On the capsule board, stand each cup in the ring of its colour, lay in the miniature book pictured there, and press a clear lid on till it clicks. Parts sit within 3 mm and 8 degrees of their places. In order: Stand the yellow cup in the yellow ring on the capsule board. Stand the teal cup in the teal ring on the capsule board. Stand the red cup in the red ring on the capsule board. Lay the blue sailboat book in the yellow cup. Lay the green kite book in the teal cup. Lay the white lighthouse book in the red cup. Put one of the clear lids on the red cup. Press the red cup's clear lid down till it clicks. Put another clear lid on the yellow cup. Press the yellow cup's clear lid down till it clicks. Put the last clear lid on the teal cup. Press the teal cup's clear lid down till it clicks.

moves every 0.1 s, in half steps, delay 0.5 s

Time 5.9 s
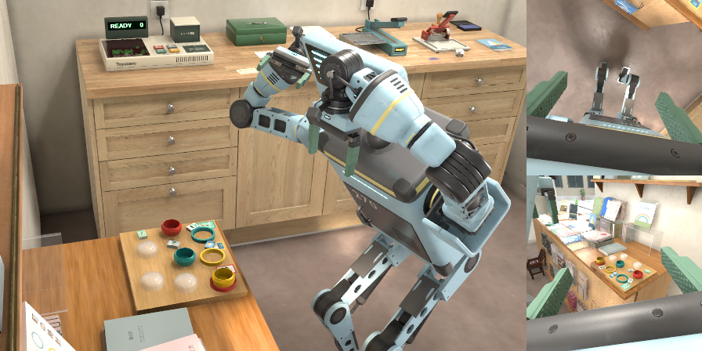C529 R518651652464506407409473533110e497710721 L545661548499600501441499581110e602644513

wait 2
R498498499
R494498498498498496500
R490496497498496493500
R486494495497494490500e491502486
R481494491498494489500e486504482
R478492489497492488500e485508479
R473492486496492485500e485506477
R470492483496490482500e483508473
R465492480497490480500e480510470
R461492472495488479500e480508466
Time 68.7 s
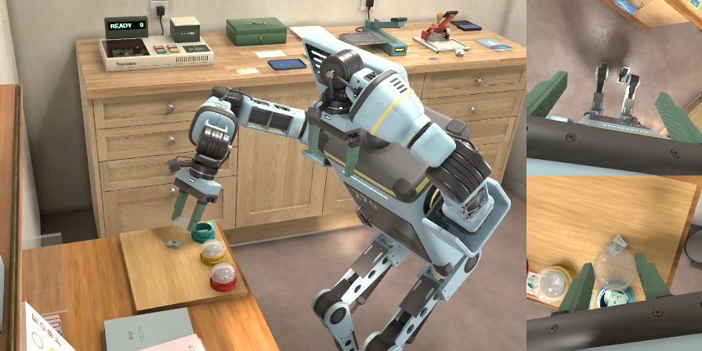C529 R462716565468589467428500570050e480678658 L545661548499600501441499581110e602644513

hold
R500502500500498500508
R500508500
R499516502
R499518502
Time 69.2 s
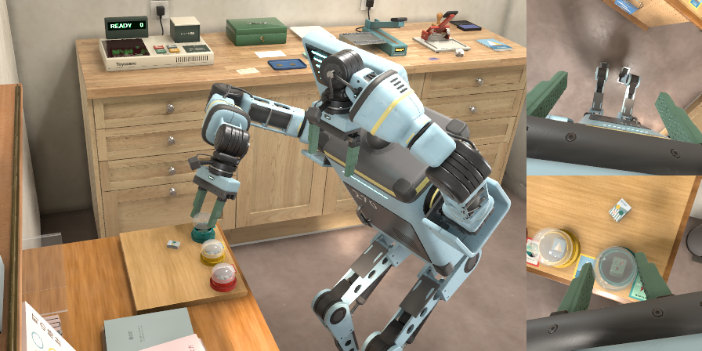C529 R471718571469589467427500569051e479678665 L545661548499600501441499581110e602644513

R500516500
R500510500
R500506500500500500510
hold
hold
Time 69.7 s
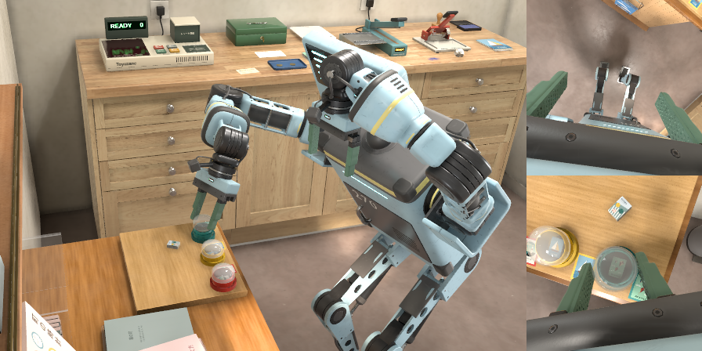C529 R471720571469589467427500568052e479679665 L545661548499600501441499581110e602644513

hold
hold
hold
R500480500e504484501
R498462499
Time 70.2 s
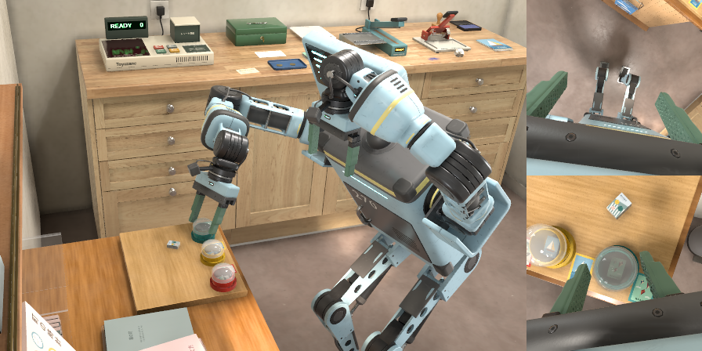C529 R471722571469589467427500568062e479680665 L545661548499600501441499581110e602644513

R498460496
R496470495
R496484495
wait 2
R500500500500500500460
R500500500500500500460
R500500500500500500460
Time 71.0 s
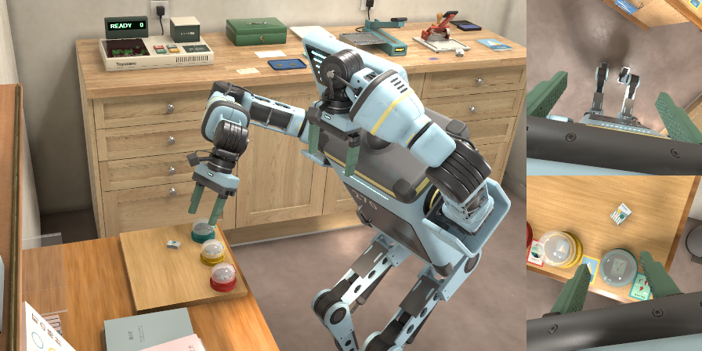C529 R470714570470589467427500568062e480676664 L545661548499600501441499581110e602645513

R499500502500500500471
hold
R500500500
hold
R500502500
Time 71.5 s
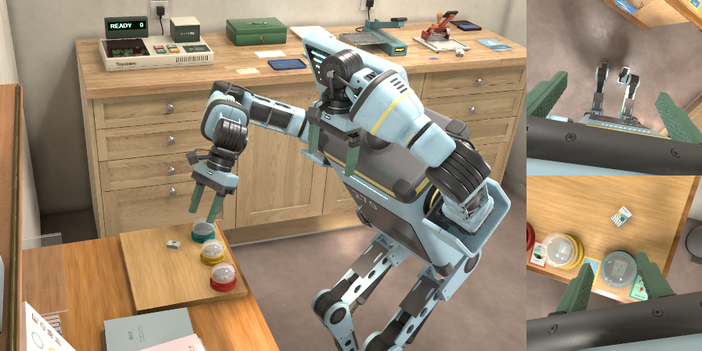C529 R470714570470589467427500568047e480676664 L545661548499600501441499581110e602645513

R500506500
R500510500
R500512500
R500512500
R500512500
R500514500
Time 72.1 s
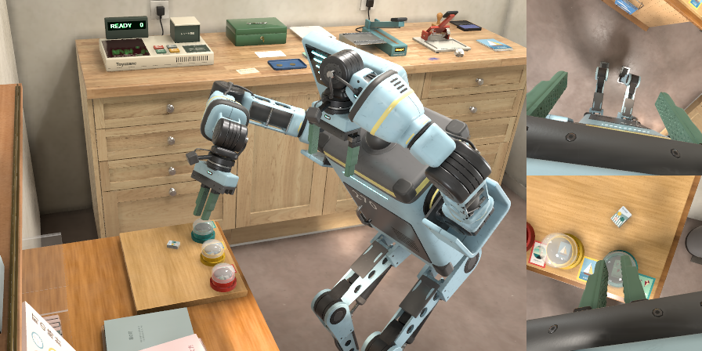C529 R470714570470589467427500568018e480676664 L545661548499600501441499581110e602645513

R500518500
R500522500
R500524500
R500524500
hold
